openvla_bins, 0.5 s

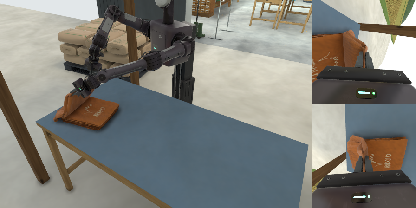R -449 -193 1534, -25 73 63, 90 42 -12, 7. L -519 -70 1364, -78 27 56, -51 -80 -32, 7. Base. Camera 962, -1 -82 -57

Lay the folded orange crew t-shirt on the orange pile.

150 150 131 131 124 133 10 150 150 132 126 132 122 12 128 128 128
